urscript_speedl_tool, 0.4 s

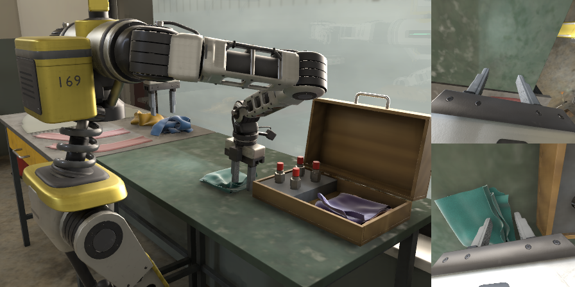R 71 433 1084, -5 100 6, 66 7 -75, 49. L -178 276 1343, 0 100 0, -83 0 -56, 60. Base. Camera 1207, 0 28 96, 100 1 0

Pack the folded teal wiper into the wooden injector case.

speedl(in_tool([0.000, -0.008, 0.002, 0.02, -0.01, 0.00]), a=5) # right
rq_move(171) # right
speedl(in_tool([0.000, 0.000, 0.000, 0.00, 0.00, 0.00]), a=5) # left
rq_move(117) # left
set_base([0.000, 0.000, 0.000])
